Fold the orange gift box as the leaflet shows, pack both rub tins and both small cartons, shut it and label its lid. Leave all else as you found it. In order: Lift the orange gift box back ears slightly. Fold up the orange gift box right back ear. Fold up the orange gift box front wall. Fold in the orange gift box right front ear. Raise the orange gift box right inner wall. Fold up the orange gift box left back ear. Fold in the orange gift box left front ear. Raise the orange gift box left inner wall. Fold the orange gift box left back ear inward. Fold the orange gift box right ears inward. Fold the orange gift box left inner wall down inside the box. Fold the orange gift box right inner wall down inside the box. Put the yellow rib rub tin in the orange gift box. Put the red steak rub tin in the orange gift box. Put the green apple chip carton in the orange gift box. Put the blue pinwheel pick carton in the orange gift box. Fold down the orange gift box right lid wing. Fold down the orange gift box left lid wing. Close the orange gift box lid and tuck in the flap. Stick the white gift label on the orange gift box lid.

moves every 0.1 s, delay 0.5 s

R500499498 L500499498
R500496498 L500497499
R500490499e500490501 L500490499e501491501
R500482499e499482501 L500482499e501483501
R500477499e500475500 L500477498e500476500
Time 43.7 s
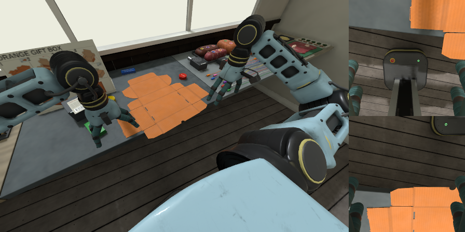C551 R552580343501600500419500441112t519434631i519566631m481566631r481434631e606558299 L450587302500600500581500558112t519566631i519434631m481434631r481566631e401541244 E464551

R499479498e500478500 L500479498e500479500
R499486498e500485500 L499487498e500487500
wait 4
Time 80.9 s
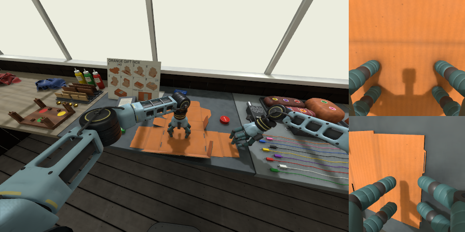C543 R581628336453588504588547491025t519480631i519521632m481521631r481479631e618556262 L507630351500600500600500490065t519541631i519460631m481459631r481541631e447565305 E506543

R487502501500500506500i500498500
R489502501500499508500i500495500m500496500 Li500496500r500500501
R491501501500499510500i500493499m500493500
R492498501501499511500i500491499m500491500 Li500497500
R492496501501500511500i500489499m500490499 Lt499500500r500501501
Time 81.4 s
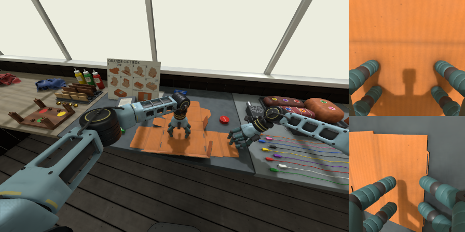C543 R578628336453588505588547491029t519480631i519524631m481524631r481479631e617557263 L507630352500600500600500490067t519541631i519458631m481459631r481539631e446565306 E506543

R492493501501500511500i500487498m500487499
R491491501500500510500i500485497m500485498 Lt500499500
R490489502501499508500i500482496m500482497 Lr500502501
R489488502501499506500i500480496m500480496 Li500498500
R487488502i500479495m500479495 Li500499500r500503501
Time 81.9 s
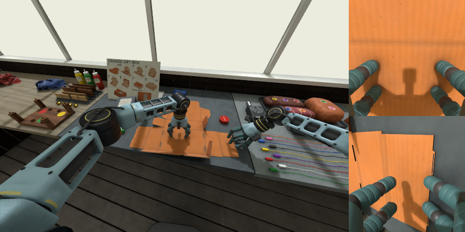C543 R577627336445584506583555491033t519480631i519529632m481529632r481479631e617558262 L507630351500600500600500490068t519542631i519458631m481459631r481539631e446565306 E506543

R484487502i500478494m500478494 Lm500507500
R482488502i500479494m500479494 Li500501500r500505501
R485490502500499501500i500480494m500480494 Lt500500501r500506501
R502499501499499495500 Li500502500r500507501
R521508499498499489500 Li500503500
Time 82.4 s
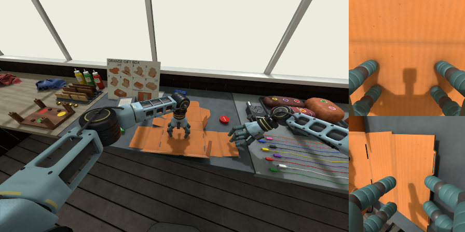C543 R577623336439579506578562491032t519480631i519528633m481528633r481479631e618558261 L506630351500600500600500490069t518541631i519457631m481459631r481539631e445565306 E506543

R527510498498500489500i500496500m500497500 Li500503500m500509500r500508501
R522505498i500507503m500508503 Li500503501m500508501
Ri500513505m500513505 Lm500507501
Ri500513504m500513504 Lm500506501r500507501
Lt500497500
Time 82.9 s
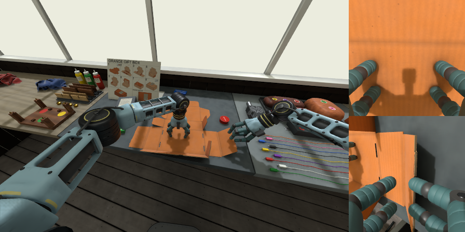C543 R577618336441581506580559492012t519480631i519508627m481508627r481479631e619556260 L507630351501600500600499490069t518541631i519457631m481459631r481539631e446565306 E506543

hold
Li500503501
R500501501 Li500504500r500509500
Ri500501500
R501502501 Li500505500m500507501r500510500
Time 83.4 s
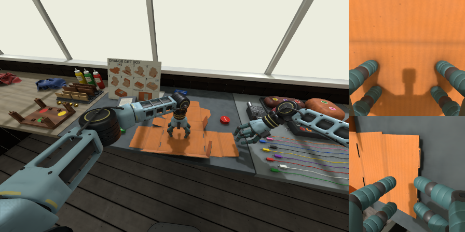C543 R584620335448585505585553491021t519480631i519517631m481518631r481479631e620556259 L507630351500600500600500490069t518542631i519458631m481459631r481539631e447565305 E506543

hold
Lt501497500r500510500
Li500505501r500511500
hold
Lt500497500r500511500
R496508501500500498500 Lr500511500
R489522501500500494500 Li500505500m500506501
R485529501500500492500
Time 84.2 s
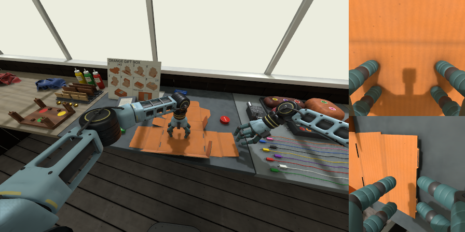C543 R584620335448585505585553491025t519480631i519520631m481520631r481479631e620556259 L507630351500600500599500490067t519541631i519458631m481459631r481540631e447565305 E506543

R485524502500500492500 Lr500512500
R488513502501500497500e497499506 Lt500496500i500506500
R491505502501500503500
R492499501501500507500
R490494502501500508500
R485489502i500497500 Lr500512500
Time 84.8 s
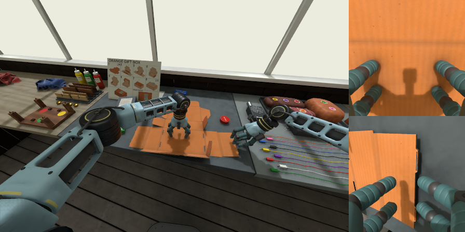C543 R581627335453588505588548491025t519480631i519520631m481520631r481479631e619557261 L507630351500600500599500490067t519542631i519458631m481459631r481540631e447565305 E506543

R479485503500500500500m500495499 Li500504500
R473475503500500497500i500491499m500492499 Lm500507500
R469462503i500487498m500487498 Lt500499500i500503500r500513500
R462451504i500482497m500482497
R455448504i500479496m500479496 Lm500509500
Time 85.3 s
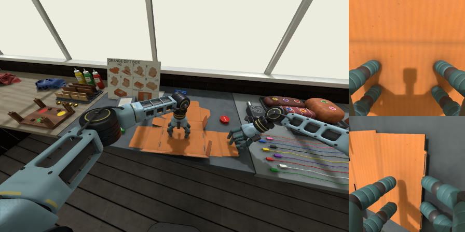C543 R578627336450586506586551491030t519480631i519526632m481526632r481479631e618557262 L507630351500600500599500490064t519540631i519460631m481458631r481540631e447565306 E506543

R454450505499500502500i500486497 Lt499500501i500501501
R451455505499500503500e488480514 Lt499500501
R445464506500500504500m500498500 Li500497502r500509500
R439473507500499506500i500498499m500503501 Li500497501r500504500
R436485507501500508500i500500499m500506502 Lt500502501i500497501r500494500
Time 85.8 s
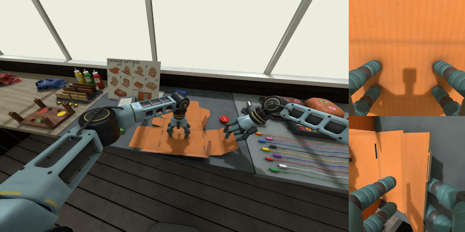C543 R568613337452588507587548491026t519480631i519522631m481521631r481479631e618552262 L507630351500600500599500490061t519539631i519462631m481459631r481542631e446565306 E506543

R437495507501500510500i500502500 Lr500491500
R447501506501500509500i500503501m500504501 Lt500504501i500496501r500489500
R463503504i500503501 Lr500490500
R477495503500500499500i500503501 Lt500505500i500496500r500491499
R486479503499500491500i500503501 Lt500506500i500495500
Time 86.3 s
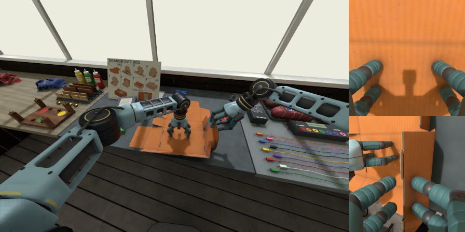C543 R547597339448585506585552492017t519480631i519513630m481515630r481479631e613546269 L507630351500600501600500491060t518538631i519462631m481458631r481551631e447565306 E506543

R490473502499500488500 Lr500494500
R494479502499500490500i500502500 Lt500507501i500494501m500508501
hold
R500498501 Lt500508501i500493501m500508501
Lt500508500i500492500r500498501
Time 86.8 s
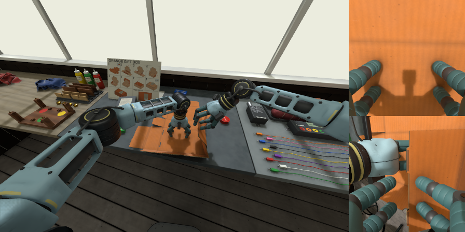C543 R529596340443582507581558492023t519480631i519519631m481520631r481479631e606547276 L507630351500600501600500491060t518538631i519461631m481458631r481541631e447565305 E506543

Li500491500r500499501
Lt501509500i500491500
Lr500500501
R499504500500500498500t500493500i500506500m500507500r500494500 L498512499t500495500i500504500m500511500r500492500
R496517497499500492500t500481500i500518500m500519500r500482500e490494506 L494505500t500489500i500511500m500513500r500488500
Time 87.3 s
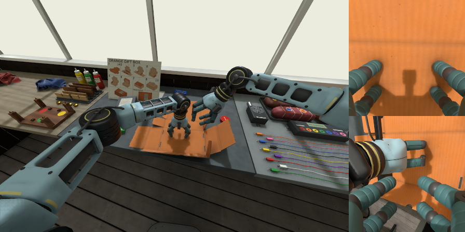C543 R528589341451587506587549491025t519480631i519521631m481520631r481479631e602540279 L507630351500600501600500491061t518539631i519462631m481459631r481538631e447565305 E506543

R492532494498500484500t500481500i500519500m500520500r500481500 L488494503t500488500i500512500m500512500
R490543491497500478500 L479479506500501499500t500488500i500512500m500512500r500488500
R488547489497500476500 L470465511499501497500t500488500i500512500m500512500r500488500
R487550488498500476500 L463462515499501491500t500488500i500511500m500511500r500495500
R486554488498500477500m500501500 L458469520498500486500t500493500i500505500m500506500r500495500
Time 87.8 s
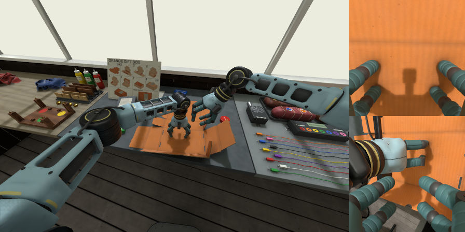C543 R527590340452588506587548491032t519476632i519524631m481524631r481476631e601540278 L507630351500600500600500490069t519544631i519459631m481459631r481538631e447565305 E506543

R484560491498500478500 L455478526498500482500t500495500i500505500m500505500
R484562494498500481500 L452484530498500480500t500495499i500509498m500509498r500491498
R488554496 L452487532498500479500t500486495i500522492m500522492r500479492
R494541497500500494500 L453489531498500479500t500495499i500507498m500507498r500493499
R498527498 L457496526498500481500t500503501i500494502m500494502r500507502
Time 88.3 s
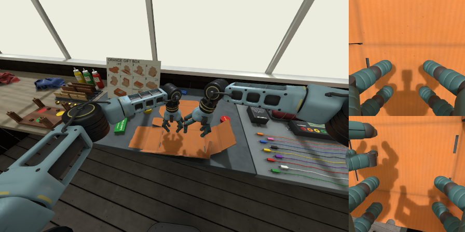C543 R523610336483598502598517490065t519459631i519541631m481541631r481460631e588538285 L496619355507600499599493489031t519524631i519476631m481477631r481523631e435560304 E506543

R500517498 L461505522499499483500t500507503m500488504r500512504
R501512498t500499500e494504502 L465518518499499485500
Re496503501 L470528516499499488500
L481536511499500492500
Rt500498500 L494537505
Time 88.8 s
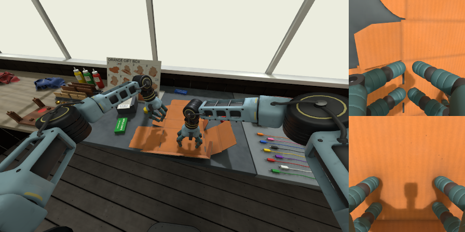C543 R520630334500600500599500490065t518460631i519541631m481541631r481459631e576545290 L478614367535593495593464490013t519516630i519487629m481488629r481512629e423562301 E506543

L510528501
Ri500499501r500498501 L520517498
Rt500497501 L520503498
L516494499
Rm500500501 L511489499
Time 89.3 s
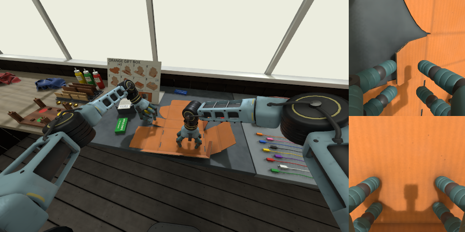C543 R520630335500600501599500490065t519460631i519542631m481542631r481460631e575545292 L467623374550586494586450491025t519521631i519480631m481480631r481520631e425567302 E506543

L510486499
Rt500497500 L512482499500500499500
Ri500500501m500500501 L516479499500500498500
L521479498500500497500
Rt500496500 L525481498499500497500
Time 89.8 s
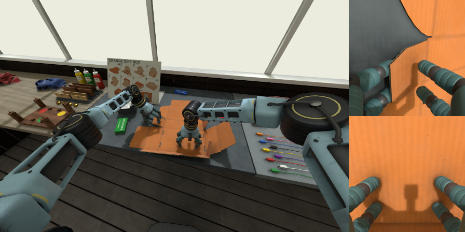C543 R520630336500600501599500490065t519460631i519541631m481541631r481459631e574545292 L473627373550586494586450491025t519521631i519480631m481479631r481520631e429570303 E506543

Rr500498500 L529484497499500496500
L531489497499500495500
L532495497500500495500m500501499
Ri500500501 L532500497500500495500i500501499m500502499
Rt500497501r500498501 L530506497
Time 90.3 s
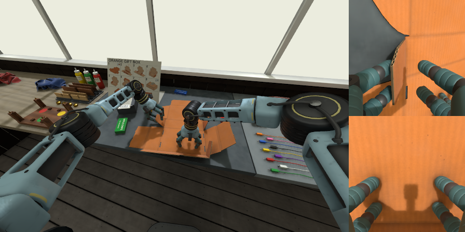C543 R520630336500600500599500490065t519460631i519541631m481541631r481459631e574545292 L480619373552585494585448491026t519521631i519479631m481479631r481520631e429567303 E506543

L528511497499500497500i500502499
L524515498499500497500
Rm500501501 L521517498499500496500i500501500
L517518499i500500501
Rt500498500 L513518499500500497500m500500501
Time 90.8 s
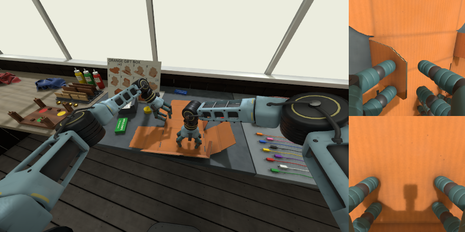C543 R520630336500600501599500490066t519459631i519541631m481541631r481459631e574545292 L492616372557582494582443492026t519521631i519479631m481479631r481520631e432567304 E506543

L508513499
L505506500m500499500
Ri500501500 L507489500501500503500
Rr500497500 L508472500501500507500
L498456498501500512500
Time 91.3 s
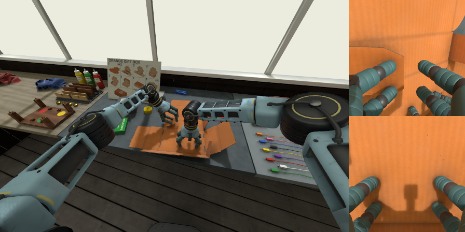C543 R520630336500600501599500490066t519459631i519541631m481541631r481459631e574545292 L501622371560579493579439492025t519521631i519480631m481480631r481520631e439570304 E506543

L484451493502500516500
Rm500502500 L471462481506499515500
L464477467510499511500e427485488
Rt500499500 L461490455513499508500e416491477
L460495448513499506500e420493469
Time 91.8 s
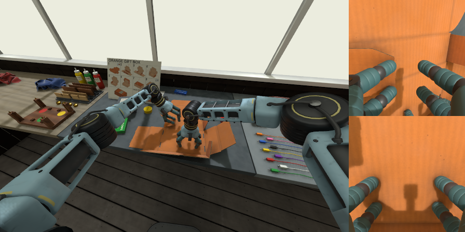C543 R520630335500600500599500490066t519459631i519541631m481541631r481459631e574545292 L504619370558581493581442492025t519521631i519480631m481479631r481520631e441570304 E506543

L460496446514499506500
L461497446514499506500
Ri500501501 L462499447514500505500
L465503448513500504500
L468509450511500502500
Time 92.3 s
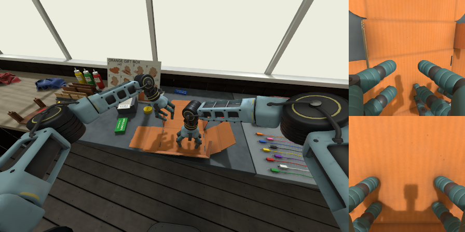C543 R520630336500600501599500490066t519459631i519541631m481541631r481459631e575545292 L490606358542590507590459486025t519521631i519480631m481479631r481520631e414560299 E506543

L472515452510501500500
L475519453510501498500
L477522453509502496500
Rr500496501 L478522454505504495500
L479522458501507494500
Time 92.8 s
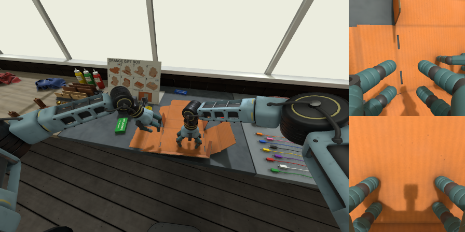C543 R520630336500600501599500490066t519459631i519541631m481541631r481460631e574545292 L476606340536590525593468481025t519521631i519480631m481479631r481520631e394559286 E506543

L484525473501505495500
L491528490505501497500
Rm500501501 L497531506506498500500
Rr500495501 L502531515506497501500
L503523515
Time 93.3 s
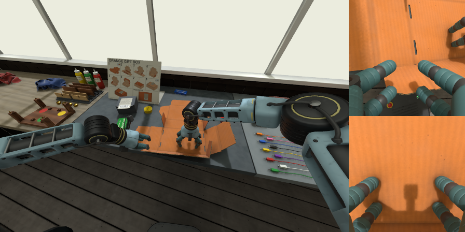C543 R520630336500600501599500490066t519459631i519541631m481541631r481460631e574545292 L465614321541584536591467474025t519521631i519479631m481479631r481520631e380559264 E506543

L502513510502498501500
L501505504501499501500
Ri500500501 L501501501
hold
hold
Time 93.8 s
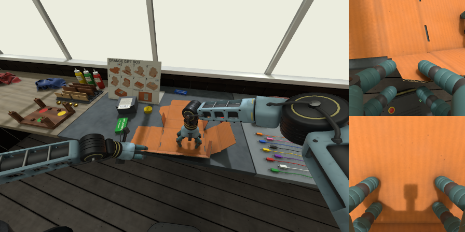C543 R520630336500600500599500490066t519459631i519541631m481541631r481460631e574545292 L462625319543581540590466471025t519521631i519479631m481479631r481520631e377560256 E506543

Rr500494501
Rr500494500
L501501502
L501501504
hold
Rt500499501
Rm500502500
hold
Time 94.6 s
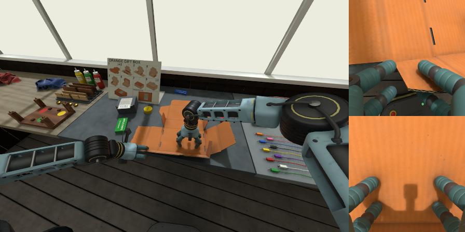C543 R520630336500600500599500490066t519459631i519541631m481541631r481459631e574545292 L462627320542580542590467472025t519521631i519479631m481479631r481520631e378561258 E506543

hold
Rm500501500r500498500 L499491511
Rt500502500i500496500m500496500r500503500 L498483522
Rt500506500i500491500m500490500r500510500 L501477528
L507478527
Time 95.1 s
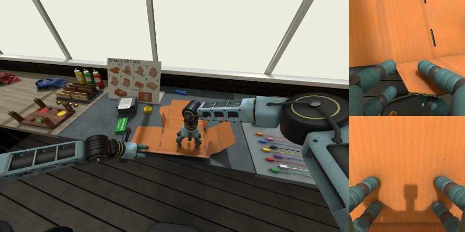C543 R520630336500600501599500490066t519459631i519541631m481541631r481456631e574545292 L463627321542580542590467472025t519521631i519479631m481479631r481520631e378561259 E506543

Ri500491500m500491500r500509500 L514480524501500500500
Rt500504500i500492500m500493500r500506500 L520483521e511499525
Rt500503500i500494500m500495500r500504500 L525486517e512500526
Rt500502500i500495500m500496500r500503500 L528489513
Ri500496500m500497500r500502500 L531492507r500502501
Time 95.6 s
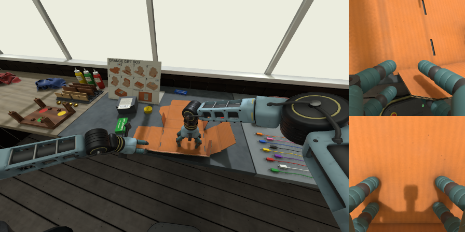C543 R520630336500600501599500490066t519459631i519542631m481542631r481456631e575545292 L462623326542581542590467472025t519521631i519479631m481479631r481520631e378561261 E506543

Rt500501500m500498500 L532495503r500503501
Ri500497500r500501500 L532499498
L531502494500500500500r500507501
Rm500499501 L528506491r500508502
Ri500498501 L524508488r500507502
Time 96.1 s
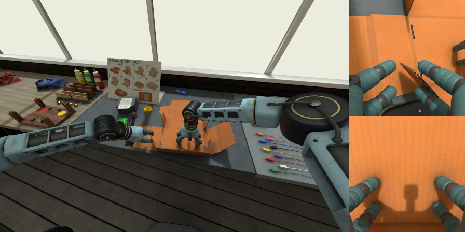C543 R520630336500600501599500490066t519459631i519542631m481541631r481458631e575545292 L470616334542580542590467472025t519521631i519479631m481479631r481518630e384562272 E506543

Rt500501501r500501501 L520510486
L516511484
Rr500500501 L512512484r500502500
L509511486r500501500
L506508490
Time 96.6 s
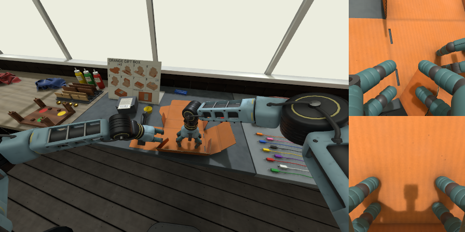C543 R520630336500600501599500490066t519459630i519542630m481541630r481458630e574545292 L482616333542580542590467471025t519521631i519479631m481479631r481521631e390565280 E506543

L503504494r500500499
L499495500r500499499
L496485504
L490475506r500499500
L484468506r500498500
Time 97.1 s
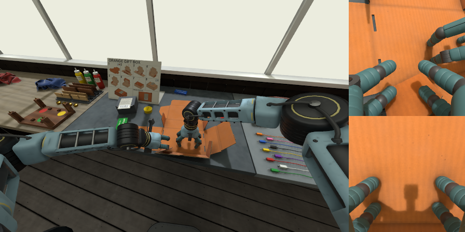C543 R520630336500600501599500490066t519459631i519542631m481541631r481458631e574545292 L488620327542580542590467472025t519521631i519479631m481479631r481523632e392568282 E506543

L476465503
L470466502499500500500
L471477508493500501500
L474490518486500501500
L479499526480501501500
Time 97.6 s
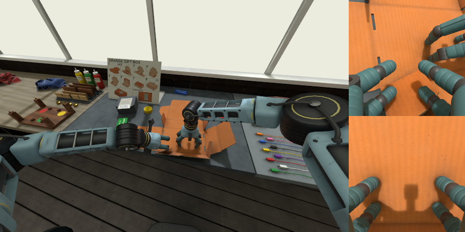C543 R520630336500600501599500490066t519459631i519542631m481541631r481458631e574545292 L487617327542580542590467472025t519521631i519479631m481479631r481522631e391566281 E506543

L481502530478501501500e510495516
L482502530477501501500
L482503530478500501500
L481504529478500501500
L478507527480500500500
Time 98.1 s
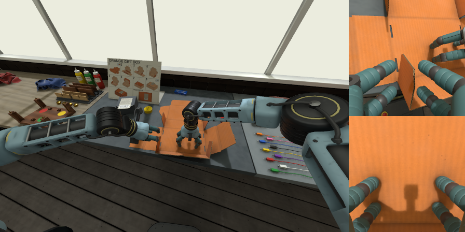C543 R520630336500600501599500490066t519459631i519542631m481541631r481458631e575545292 L476606329542583538590466474025t519521631i519479631m481479631r481521631e385560274 E506543

L472515522485500499500
L465524517490500498500
L457532513495500497500
L454536509497500497500
L458534507499500497500
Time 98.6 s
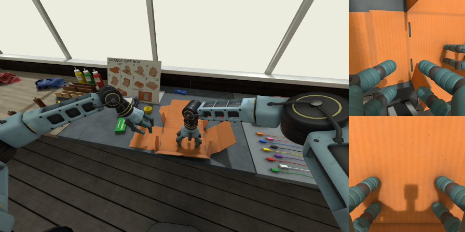C543 R520629336500600501599500490066t519459631i519542631m481541631r481458631e575545292 L467606340541591509590460484025t519521631i519479631m481479631r481521631e391558282 E506543

L467527505500500497500
L480517504
hold
L498503501
hold
